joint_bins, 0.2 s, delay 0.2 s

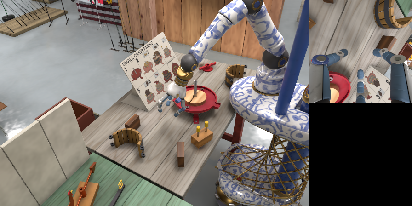R joints -58 26 2 109 -14 23 63, 345 451 130, 26 29 -92, 95 10 30, 70, tips 0 -43 146, 37 21 147, -37 21 147. Torso joints 520. Base. Camera -268 1154 914, 55 -55 -62, -75 -66 -8

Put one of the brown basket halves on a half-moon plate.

111 146 109 99 139 142 173 125 128 128 128 128 128 128 128 128 128 128 128 128 128
